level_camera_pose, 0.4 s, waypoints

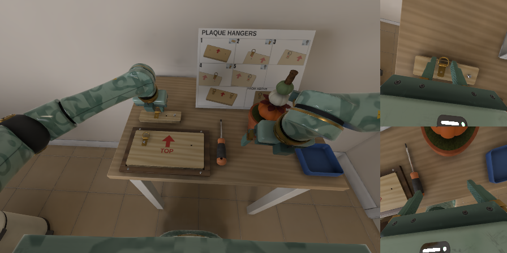R 216 397 229, 4 96 29, 99 0 -12, 110. L -137 477 443, 1 94 35, 100 1 -5, 36. Base. Head 1 54. Camera 515, 0 80 59, 100 0 0
R554599307504596529599500488110 L466619361501594535600501495036 B500500500 E500500

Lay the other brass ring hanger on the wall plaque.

L466621361501594535600501495036
